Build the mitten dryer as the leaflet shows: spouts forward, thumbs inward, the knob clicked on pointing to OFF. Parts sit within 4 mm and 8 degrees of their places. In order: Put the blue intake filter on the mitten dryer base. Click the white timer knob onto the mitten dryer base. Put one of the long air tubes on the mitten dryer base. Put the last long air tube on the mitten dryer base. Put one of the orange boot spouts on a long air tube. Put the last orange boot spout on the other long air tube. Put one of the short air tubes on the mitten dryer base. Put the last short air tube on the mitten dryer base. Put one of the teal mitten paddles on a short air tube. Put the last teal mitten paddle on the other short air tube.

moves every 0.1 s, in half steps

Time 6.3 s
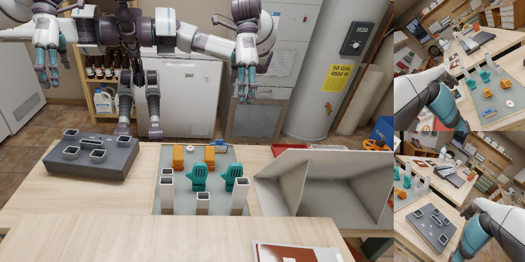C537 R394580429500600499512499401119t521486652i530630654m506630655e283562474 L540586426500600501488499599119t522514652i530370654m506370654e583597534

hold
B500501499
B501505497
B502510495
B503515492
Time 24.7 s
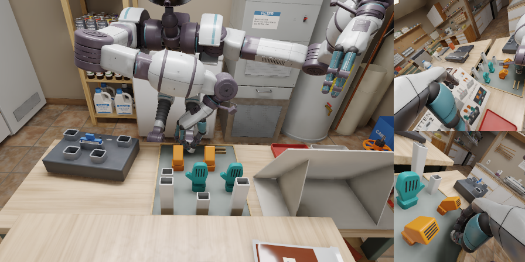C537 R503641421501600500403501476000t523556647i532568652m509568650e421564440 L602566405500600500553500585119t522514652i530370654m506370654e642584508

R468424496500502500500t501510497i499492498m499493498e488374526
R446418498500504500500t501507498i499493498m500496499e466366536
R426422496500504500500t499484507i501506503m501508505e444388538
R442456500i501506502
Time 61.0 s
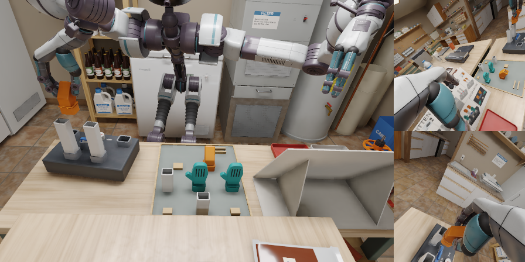C537 R410580400502600501401502511028t521533653i534581655m509581655e359519478 L602566405500600500553500585119t522514652i530370654m506370654e642584508

R468516476e490512500
R486518488e496508498
R498514498
R500510500
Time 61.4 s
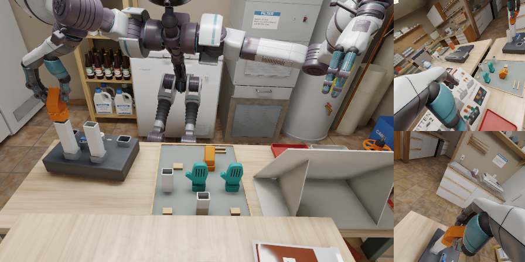C537 R405583397501600500401501511028t521533653i534581655m509581655e357522477 L602566405500600500553500585119t522514652i530370654m506370654e642584507

R502504500
R500504500
hold
hold
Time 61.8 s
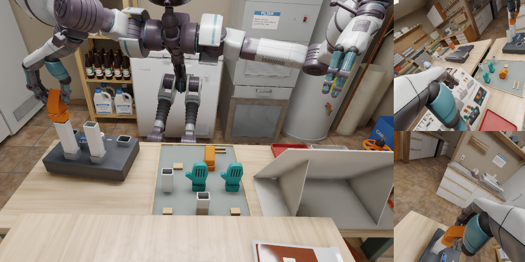C537 R405584397501600500401501511028t521533653i534581655m509581655e357522477 L602566405500600500553500585119t522514652i530370654m506370654e642584507

hold
R502502500498502500500
R502506502
R502510502498502502500
R500510500
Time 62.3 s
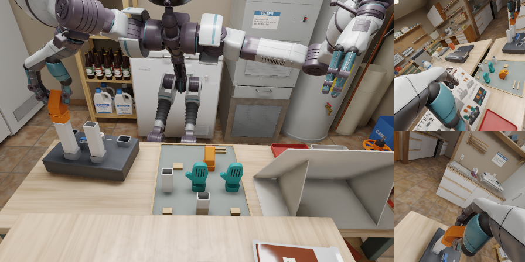C537 R406585397501600498401501512028t521533653i534581655m509581655e357522477 L602566405500600500553500585119t522514652i530370654m506370654e642584507

R500512500
R500514500
R500520500
R500522500
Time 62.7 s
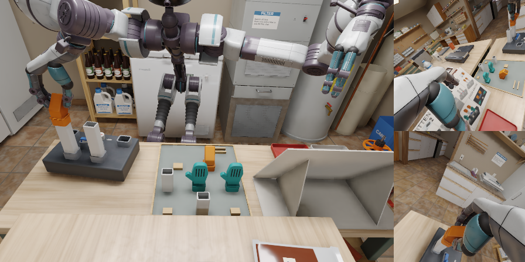C537 R406588397500600498401500513028t521533653i534581655m509581655e357523476 L602566405500600500553500585119t522514652i530370654m506370654e642584507

R500520500
R500516500
R500510500
hold
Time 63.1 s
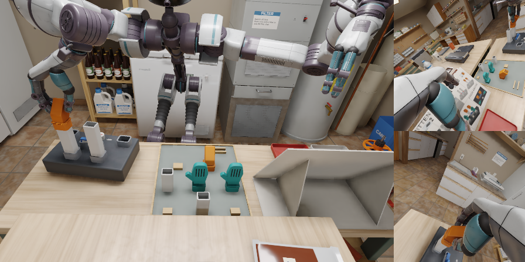C537 R406591397500600498401500513028t521533653i534581655m509582655e357525476 L602566405500600500553500585119t522514652i530370654m506370654e642584507

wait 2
R500504500t501511497i499494498m500495498
Rt500499500i500499500m500499500
Ri500501500m500501500
Ri500501500
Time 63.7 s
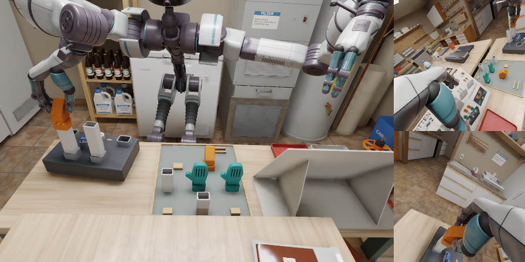C537 R406591397500600498401500513031t521530653i534582655m510583655e357525476 L602566405500600500553500585119t522514652i530370654m506370654e642584507

R500502498t500501500i500501500m500501500
R500496500t500499500i500501500m500501500
R500486500t500496500i500506500m500506500
R502470500t500492500i500510500m500510500
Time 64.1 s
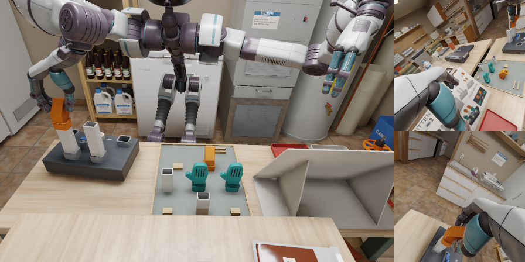C537 R406590397500600498401500513038t521528653i534586655m510587655e357525476 L602566405500600500553500585119t522514652i530370654m506370654e642584507

R504444500t501490500i500511500m500511500e510472510
R514424500t501490500i500510500m500510500e518464510
R546430502500498500500t500490500i500510500m500510500e538460500
R582456504502496500500e558464484
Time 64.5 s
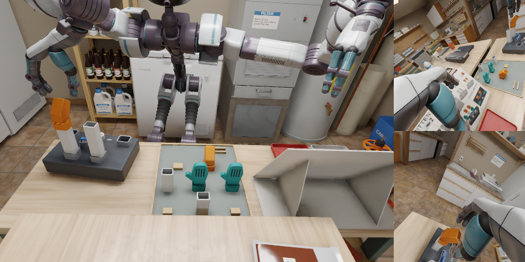C537 R411577397501600498401501512063t521516653i534600655m510600655e360519477 L602566405500600500553500585119t522514652i530370654m506370654e642584507

R606488502502494500500e570474470
R614512502t500499500e572488462
R612532504500496500500e570500458
R610538504500496500500e570506458
